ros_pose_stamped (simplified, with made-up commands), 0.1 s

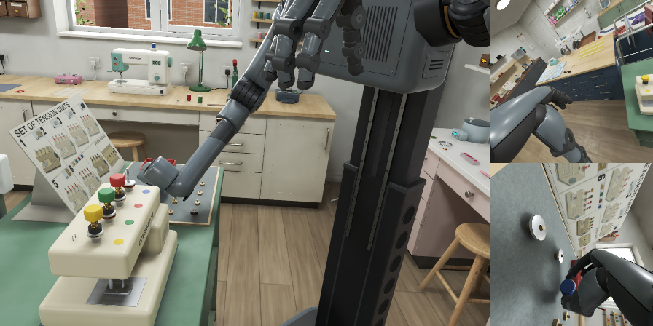R 380 -475 37, -64 -35 -68, 35 -93 15, 13, tips 16 25 123, 25 65 124, 6 44 67, -13 40 59. L 550 259 541, 0 0 -100, -100 0 0, 96, tips 17 13 122, 29 -106 123, 6 -107 125, -18 -107 121. Camera 858 515 597, -59 -70 -40, -78 62 6
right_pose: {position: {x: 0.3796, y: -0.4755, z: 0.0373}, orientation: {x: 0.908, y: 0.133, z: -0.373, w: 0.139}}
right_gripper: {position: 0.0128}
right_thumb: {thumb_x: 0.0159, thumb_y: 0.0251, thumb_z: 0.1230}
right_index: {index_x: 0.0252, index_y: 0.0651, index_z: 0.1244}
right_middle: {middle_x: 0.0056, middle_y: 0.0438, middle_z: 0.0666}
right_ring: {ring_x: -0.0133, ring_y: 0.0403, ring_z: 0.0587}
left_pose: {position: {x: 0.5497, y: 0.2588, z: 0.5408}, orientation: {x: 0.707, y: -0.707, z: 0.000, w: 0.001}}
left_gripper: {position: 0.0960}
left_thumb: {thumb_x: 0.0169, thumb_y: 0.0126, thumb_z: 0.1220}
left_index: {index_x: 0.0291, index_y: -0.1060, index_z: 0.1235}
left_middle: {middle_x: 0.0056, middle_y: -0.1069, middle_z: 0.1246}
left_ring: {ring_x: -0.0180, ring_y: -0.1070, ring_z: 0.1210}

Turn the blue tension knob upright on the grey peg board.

right_pose: {position: {x: 0.3777, y: -0.4771, z: 0.0444}, orientation: {x: 0.930, y: 0.137, z: -0.319, w: 0.120}}
right_gripper: {position: 0.0000}
right_thumb: {thumb_x: 0.0189, thumb_y: 0.0351, thumb_z: 0.1210}
right_index: {index_x: 0.0242, index_y: 0.0559, index_z: 0.1217}
right_middle: {middle_x: 0.0056, middle_y: 0.0438, middle_z: 0.0639}
right_ring: {ring_x: -0.0133, ring_y: 0.0413, ring_z: 0.0570}
left_pose: {position: {x: 0.5485, y: 0.2579, z: 0.5414}, orientation: {x: 0.707, y: -0.708, z: 0.000, w: 0.000}}
